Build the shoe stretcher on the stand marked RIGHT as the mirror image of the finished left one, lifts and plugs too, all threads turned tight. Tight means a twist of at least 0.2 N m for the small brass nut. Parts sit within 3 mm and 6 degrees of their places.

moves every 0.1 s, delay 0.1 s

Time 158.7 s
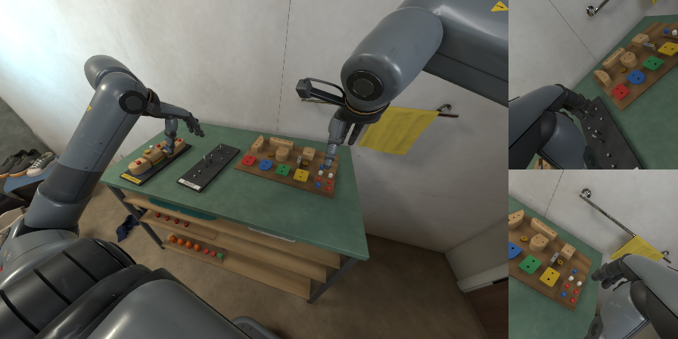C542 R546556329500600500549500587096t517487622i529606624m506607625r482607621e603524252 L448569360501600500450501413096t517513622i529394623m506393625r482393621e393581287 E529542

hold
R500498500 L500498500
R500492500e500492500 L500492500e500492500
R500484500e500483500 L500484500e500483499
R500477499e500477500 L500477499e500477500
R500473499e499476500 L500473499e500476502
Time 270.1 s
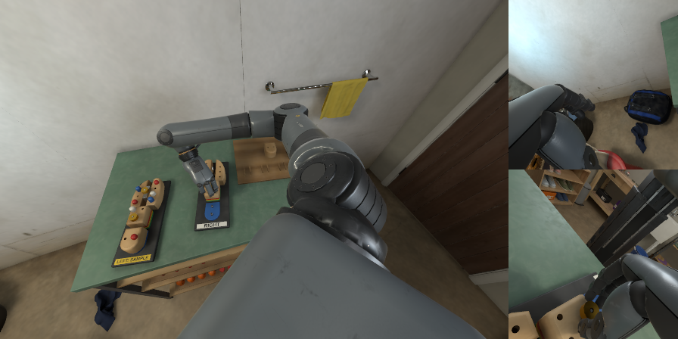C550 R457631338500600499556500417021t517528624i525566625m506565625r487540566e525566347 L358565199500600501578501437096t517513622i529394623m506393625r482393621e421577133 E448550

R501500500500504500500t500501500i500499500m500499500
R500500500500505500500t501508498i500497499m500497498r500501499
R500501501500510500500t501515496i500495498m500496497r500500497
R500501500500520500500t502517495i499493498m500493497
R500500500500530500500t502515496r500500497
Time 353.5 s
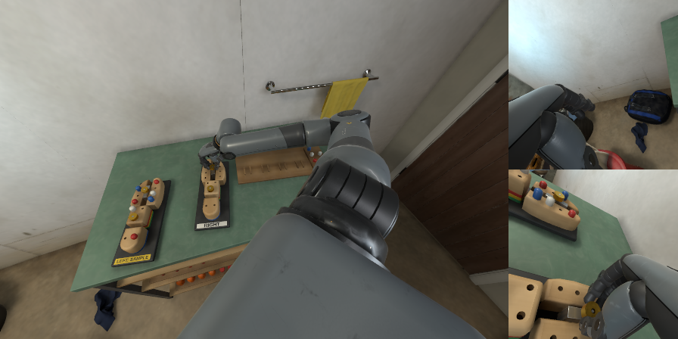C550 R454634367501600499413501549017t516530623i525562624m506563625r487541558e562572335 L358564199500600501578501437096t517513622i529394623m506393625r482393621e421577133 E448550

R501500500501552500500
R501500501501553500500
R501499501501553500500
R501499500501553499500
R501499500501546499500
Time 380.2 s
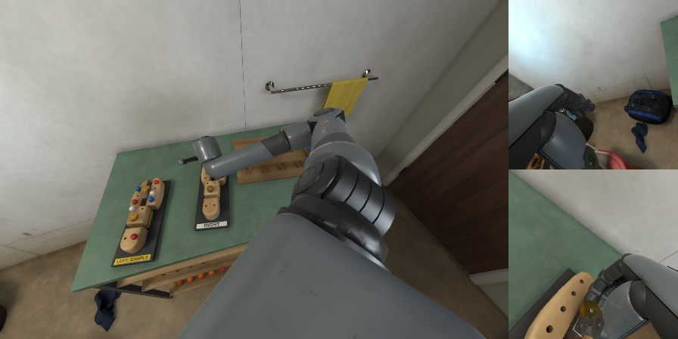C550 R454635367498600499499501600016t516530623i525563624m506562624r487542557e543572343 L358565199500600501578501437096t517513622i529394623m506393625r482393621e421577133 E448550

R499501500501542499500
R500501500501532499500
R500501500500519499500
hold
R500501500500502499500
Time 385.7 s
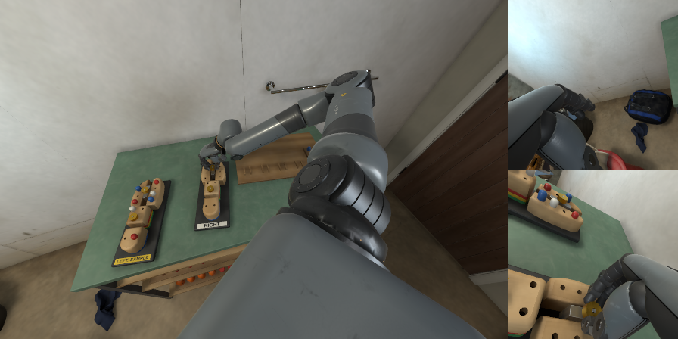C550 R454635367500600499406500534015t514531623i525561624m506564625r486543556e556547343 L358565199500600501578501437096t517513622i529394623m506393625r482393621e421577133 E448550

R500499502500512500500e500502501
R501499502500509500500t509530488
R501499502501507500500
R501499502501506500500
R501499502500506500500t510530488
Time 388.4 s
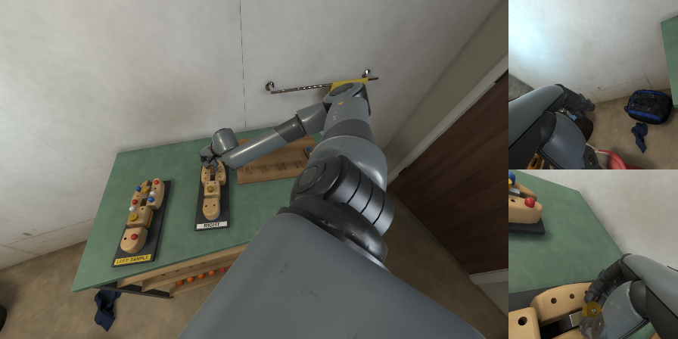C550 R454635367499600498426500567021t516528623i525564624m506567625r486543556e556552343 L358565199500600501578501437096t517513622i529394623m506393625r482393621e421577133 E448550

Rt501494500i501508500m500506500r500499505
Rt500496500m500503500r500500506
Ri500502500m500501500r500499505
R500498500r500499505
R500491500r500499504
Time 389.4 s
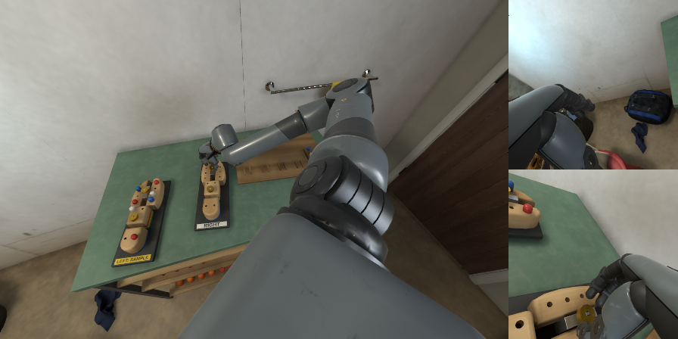C550 R454631367499600498426500567032t517522623i526571624m506571625r487540566e557549342 L358565199500600501578501437096t517513622i529394623m506393625r482393621e421577133 E448550

hold
Re503509498
Re507517496
R500500500e507522495
Re507525494
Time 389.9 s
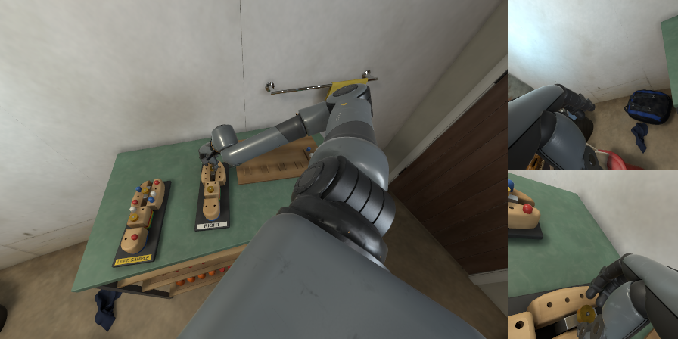C550 R454631367499600498426501567032t517522623i526571624m506571625r487540566e559555341 L358565199500600501578501437096t517513622i529394623m506393625r482393621e421577133 E448550

Re507528492
R500501499e507531490
Re505534488
Re504537486
Re502540483
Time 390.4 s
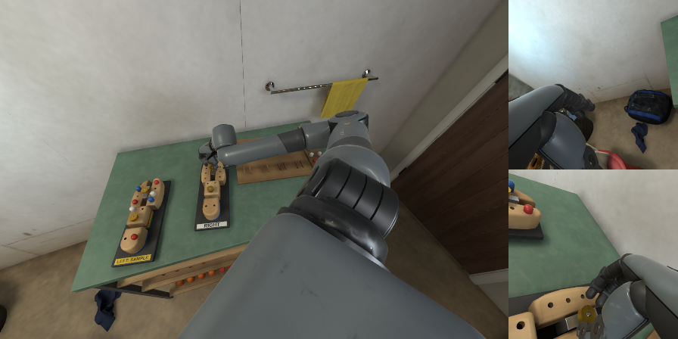C550 R454631367499600498426500567032t517522623i526571624m506571625r487540566e562572335 L358565199500600501578501437096t517513622i529394623m506393625r482393621e421577133 E448550

Re499541481
Re495541479
Re492539477
Re493526484
hold
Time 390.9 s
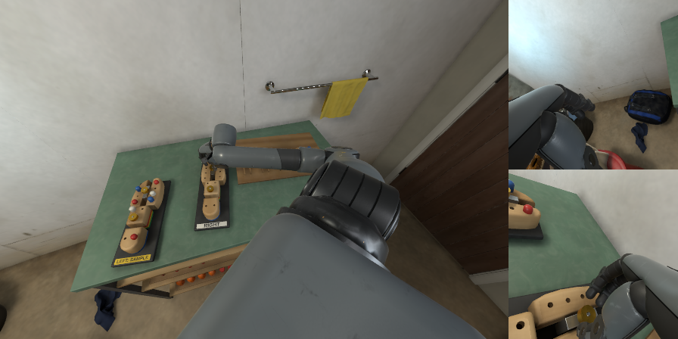C550 R454631367499600498426500567032t517522623i526571624m506571625r487540566e559591325 L358565199500600501578501437096t517513622i529394623m506393625r482393621e421577133 E448550

hold
hold
R508491503t500503500i500498500m500496500
R520482507500501500500t500504500i500496500m500495500
R538481512500502500500t500504500
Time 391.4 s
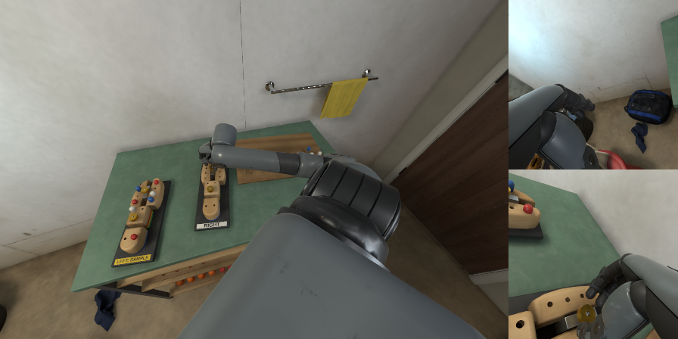C550 R456629368499600499426500567029t517524623i526570624m506569625r487540566e563589325 L358565199500600501578501437096t517513622i529394623m506393625r482393621e421577133 E448550

R552485517500503500500t500502500i500499500
R560489521500503500500t501509498i500497499m500495498r500500498
R563492523500504500500t500501500i500500501m500499499r500500501
R564495523500504500500t500506499i500497500m500497499r500500499
R564497522500505499500t499497501i500500501m500502501r500500501
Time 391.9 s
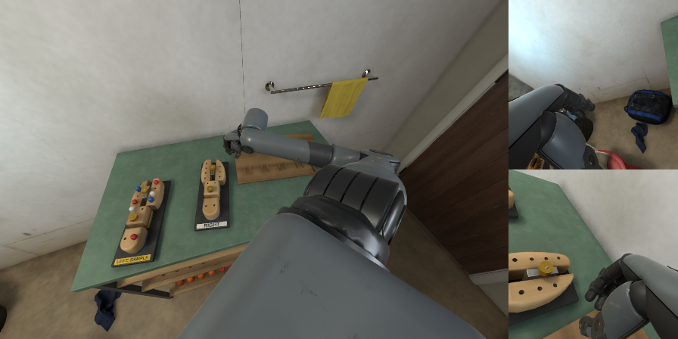C550 R486622377498600499430499572019t517530623i525567625m506564624r487540566e583579313 L358565199500600501578501437096t517513622i529394623m506393625r482393621e421577133 E448550

R564499522500505499500m500502501
R565501523500505499500
R564502523500505500500
R565503523500505499500
R564504523500505499500
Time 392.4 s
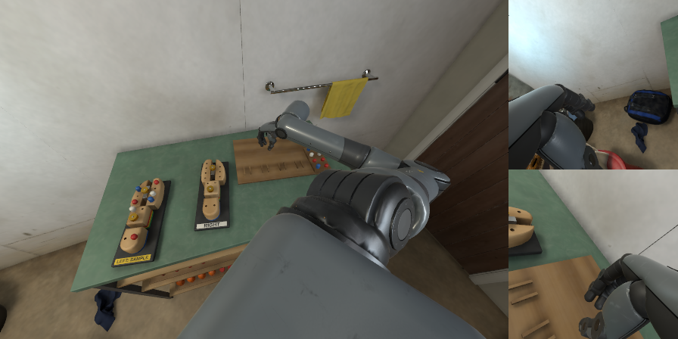C550 R521622389498600499437499578022t516528623i525566625m506566624r487540566e593576299 L358565199500600501578501437096t517513622i529394623m506393625r482393621e421577133 E448550

R564505522500505499500
R564508522500505500500
R563511522501504500500
R560515521501504500500
R555518520500503499500
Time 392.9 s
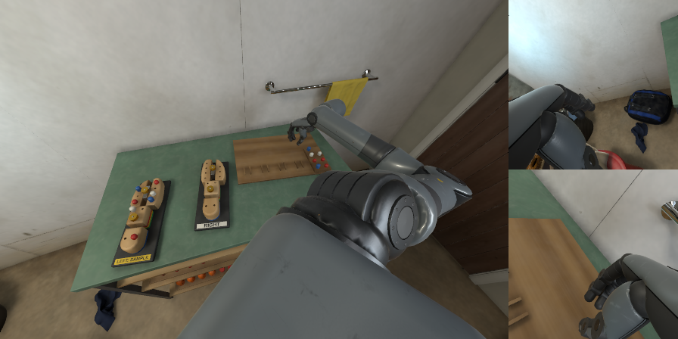C550 R555626401498600500444499583022t516528623i525566625m506566624r487540566e594575296 L358565199500600501578501437096t517513622i529394623m506393625r482393621e421577133 E448550

R540521514500502499500
R524521508500502499500
R510513503
R503504501
hold
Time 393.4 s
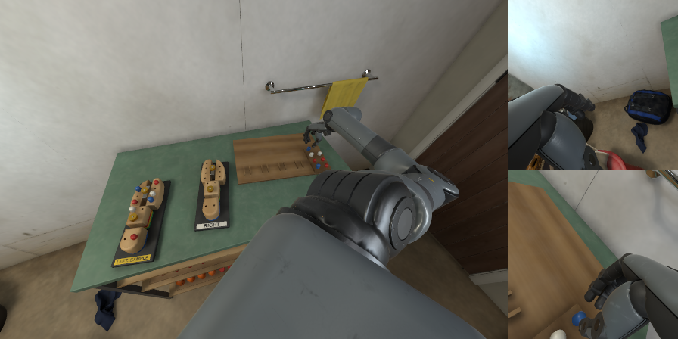C550 R570635406498600500446499584022t516528623i525566625m506566624r487540566e592577298 L358565199500600501578501437096t517513622i529394623m506393625r482393621e421577133 E448550

hold
R500510501
R500520501
R499522500
R499516500
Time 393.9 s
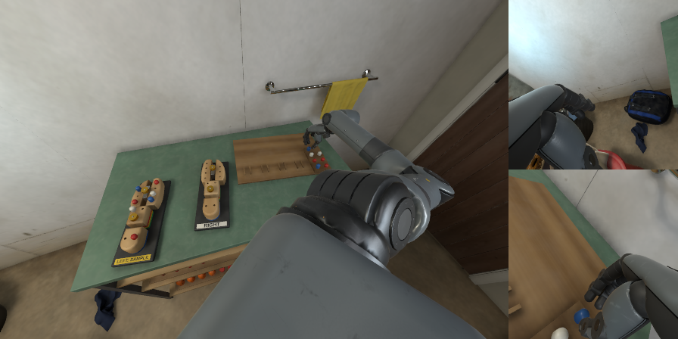C550 R570641406499600500447499585022t516528623i525566625m506566624r487540566e591580299 L358565199500600501578501437096t517513622i529394623m506393625r482393621e421577133 E448550

R500508500
hold
hold
hold
Rt500502500i500496499m500497500
Rt500505500i499494499m500495500
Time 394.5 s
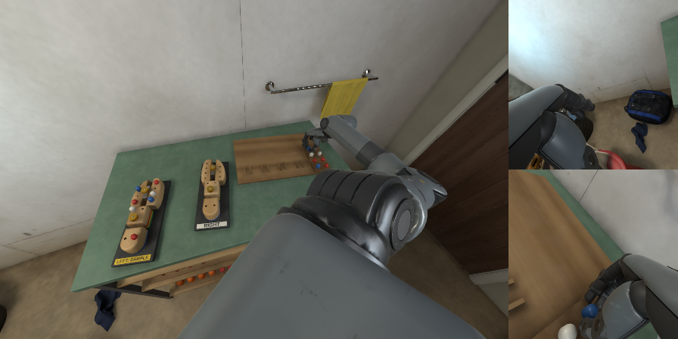C550 R570644406499600500447499584021t516528623i525566625m506565625r487540566e590580299 L358565199500600501578501437096t517513622i529394623m506393625r482393621e421577133 E448550

Rm500495500
Rt500504500i500496500m500495500
Rt500499500i500496500m500495500
Rt501501500i500501500m500499500
Rt501506498i500500499m500499498r500500499
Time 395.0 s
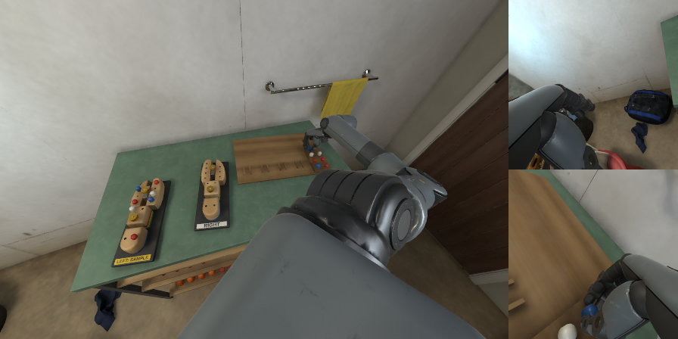C550 R570644406499600500447499585013t516530624i525560625m506559625r487540566e590580299 L358565199500600501578501437096t517513622i529394623m506393625r482393621e421577133 E448550

Rt501511497i500499499m500498498r500500497
R500499500t500508498
R500490500t500505499i500497499r500500497
R497480499r500500497
R483474494500501500500r500500497
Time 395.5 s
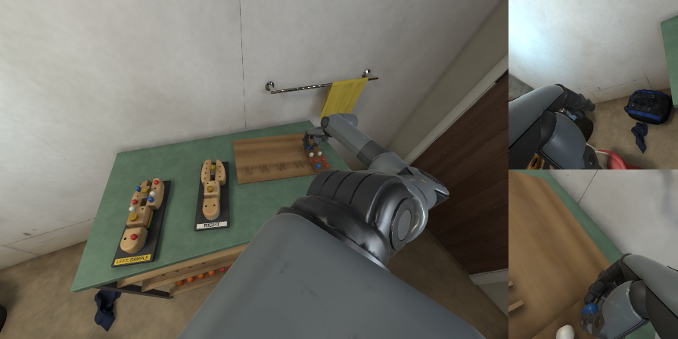C550 R570640406499600500447499585011t517533623i525561624m506560624r487540562e591579299 L358565199500600501578501437096t517513622i529394623m506393625r482393621e421577133 E448550

R466472489500503500500t500506499r500500497
R451475484500503500500t500507498i500497499r500500497
R441481481500503500500t501508498m500496499
R437488479500504500500t501509497i500496499m500495498r500501498
R436491479500505500500
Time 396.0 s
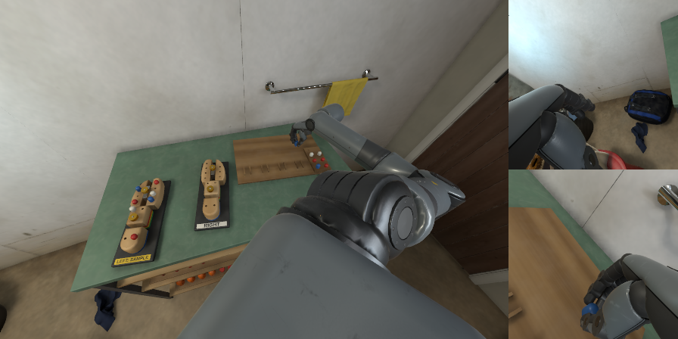C550 R544628398500600500452499588010t517534623i525561624m506560624r487540558e593578295 L358565199500600501578501437096t517513622i529394623m506393625r482393621e421577133 E448550

R435493479500505501500i500495499r500501499e491509509
R435495479500505501500r500501499
R436497479500505501500
R435497479499505501500
R436498479499504500500
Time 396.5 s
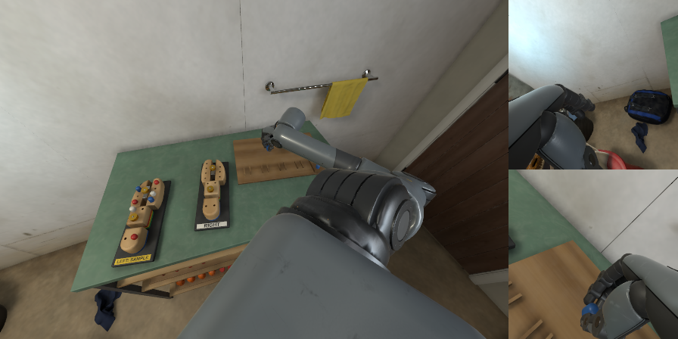C550 R509626387499600500460500592010t517534623i525561624m506560624r487542557e586586303 L358565199500600501578501437096t517513622i529394623m506393625r482393621e421577133 E448550

R436500479500504500500
R436501479500504500500
R436502479500504501500
R438505480500504501500
R442508481500503500500
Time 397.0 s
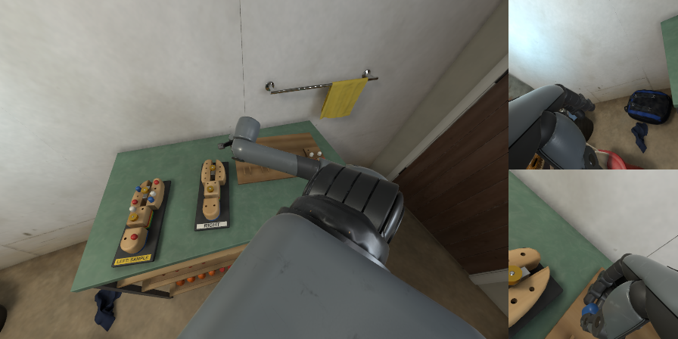C550 R475627376499600500468500595010t517534623i525561624m506560624r487542557e566595317 L358565199500600501578501437096t517513622i529394623m506393625r482393621e421577133 E448550

R456510485500502500500e465511514
R472512490
R488509496
R497503499
hold
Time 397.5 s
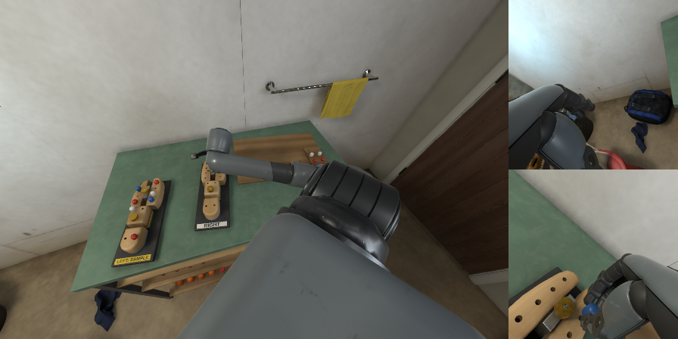C550 R461631372499600500469500595010t517534623i525561624m506560624r487542557e555598321 L358565199500600501578501437096t517513622i529394623m506393625r482393621e421577133 E448550

hold
R500500500
R501502500
R502504500501501501500
R501505500
R500505500
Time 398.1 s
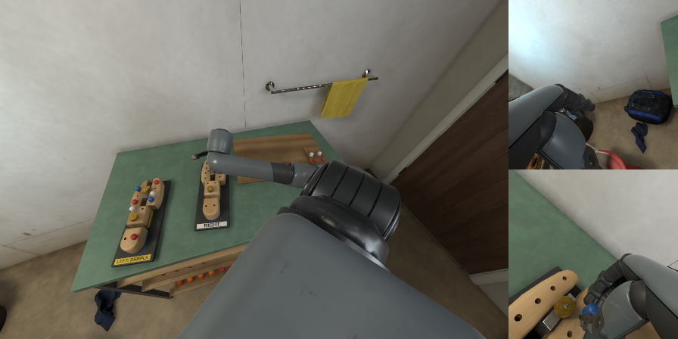C550 R461632372498600500470499595010t517534623i525561624m506560624r487542557e556599320 L358565199500600501578501437096t517513622i529394623m506393625r482393621e421577133 E448550

R500505500
R501505500
R501505499
R500505499
R500504500
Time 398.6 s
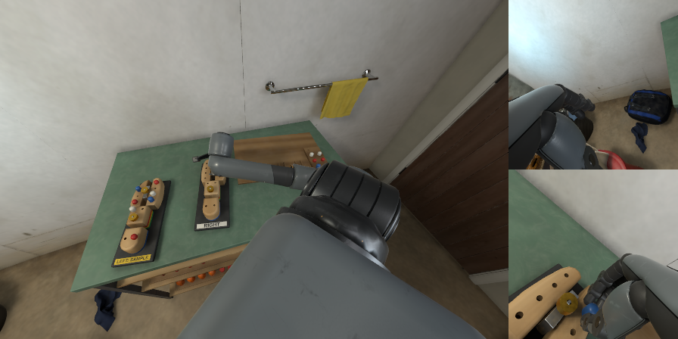C550 R461635372498600501470499595010t517534623i525561624m506560624r487542557e556600319 L358565199500600501578501437096t517513622i529394623m506393625r482393621e421577133 E448550

R500504500t500508498r500501499
R500503500
hold
hold
Rt500504499i500498499m500498499
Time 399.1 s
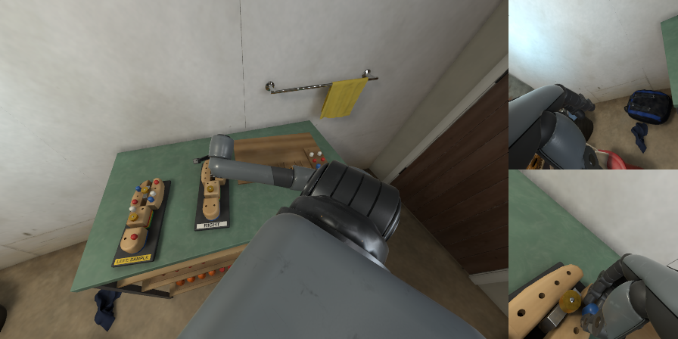C550 R461636372498600501470499595010t516533623i525560624m506560624r486543556e556600319 L358565199500600501578501437096t517513622i529394623m506393625r482393621e421577133 E448550

Rt501500500i500500501m500499500
Rt500499500i500501500m500501500
Rt500498500i500502500m500502500
Rt500498500i500502500m500503500
Rt500497500i500503500m500503500
Rm500503500r500499501
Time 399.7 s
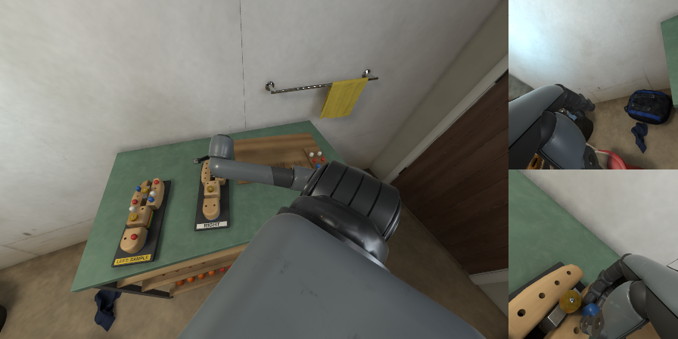C550 R461636372498600501470499595016t516530623i525563625m506563624r486543556e556600319 L358565199500600501578501437096t517513622i529394623m506393625r482393621e421577133 E448550

Rt500498500i500502500m500503500r500499505
Ri500502500r500498508
Rt500499500r500498508
R500496500r500499505
R500488500r500500503
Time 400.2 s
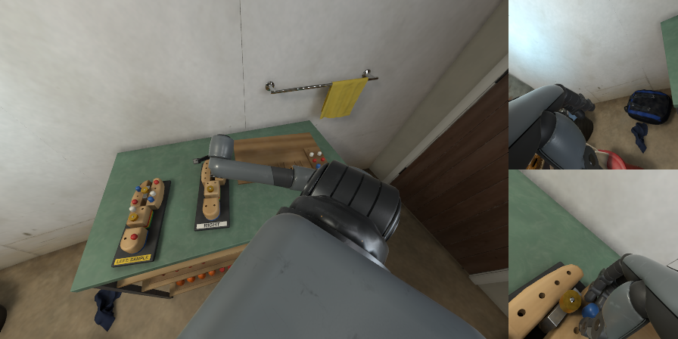C550 R461636372498600501470499595021t516528623i525566624m506566624r487540565e556600319 L358565199500600501578501437096t517513622i529394623m506393625r482393621e421577133 E448550

R508481502501499500500
R522477505r500500501
R539480509500498500500
R555487513499497500500
R564493515499496499500
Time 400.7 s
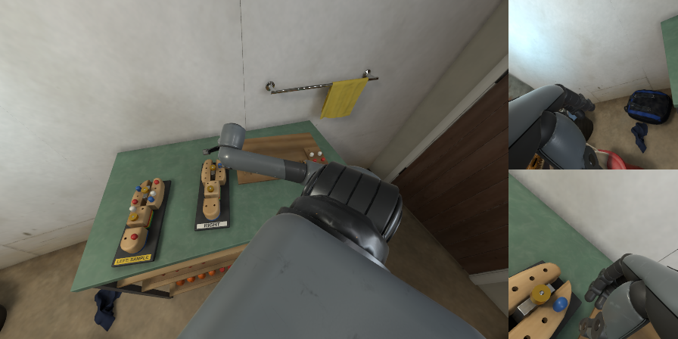C550 R477626375498600501467498594022t516528623i525566624m506566624r487540566e569594316 L358565199500600501578501437096t517513622i529394623m506393625r482393621e421577133 E448550

R566496515499496499500
R566497515500495500500
R566499516500495500500
R567500516500496499500
R566501516499496499500e525478474
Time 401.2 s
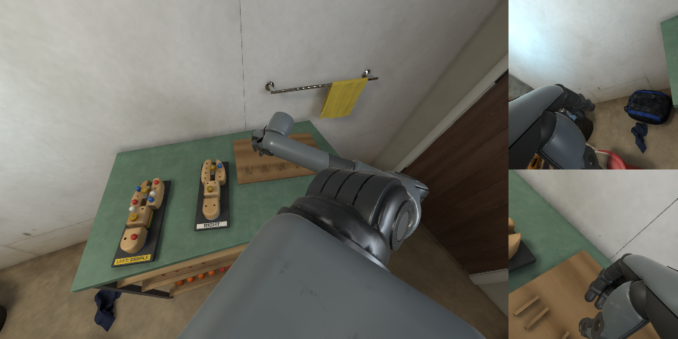C550 R513625383498600501459499591022t516528623i525566624m506566624r487540566e589583298 L358565199500600501578501437096t517513622i529394623m506393625r482393621e421577133 E448550

R566503516499495499500
R566504516500495499500
R566505515500495499500
R566506515500496500500
R564509516500496500500e502499493
